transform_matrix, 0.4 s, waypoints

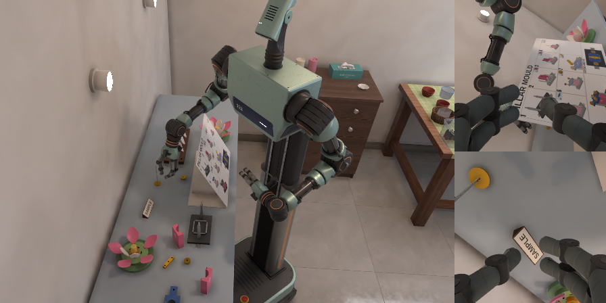R 337 -328 948, 35 9 -93, -35 94 -4, 18, tips 0 -18 146, 12 17 146, -12 17 147. L 140 15 1097, -15 -99 -8, -46 14 -88, 20, tips 0 19 145, 12 -18 147, -12 -18 146. Base. Camera 960 863 2192, -50 -59 -64, -79 61 5
right matrix: -0.871 -0.347 0.348 0.337 -0.337 0.937 0.091 -0.328 -0.358 -0.038 -0.933 0.948; gripper: 0.018; thumb: 0.000 -0.018 0.146; index: 0.012 0.017 0.146; middle: -0.012 0.017 0.147
left matrix: -0.878 -0.456 -0.148 0.140 0.095 0.138 -0.986 0.015 0.470 -0.879 -0.078 1.097; gripper: 0.020; thumb: 0.000 0.019 0.145; index: 0.012 -0.018 0.147; middle: -0.012 -0.018 0.146
base: 0.000 0.000 0.000

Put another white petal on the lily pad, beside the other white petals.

right matrix: -0.871 -0.347 0.349 0.337 -0.337 0.937 0.092 -0.329 -0.359 -0.038 -0.933 0.948; thumb: 0.000 -0.017 0.145; index: 0.012 0.016 0.146; middle: -0.012 0.016 0.146
left matrix: -0.880 -0.451 -0.150 0.139 0.094 0.143 -0.985 0.013 0.466 -0.881 -0.084 1.097; thumb: 0.000 0.018 0.145; index: 0.012 -0.018 0.146
base: -0.084 -0.095 -0.041
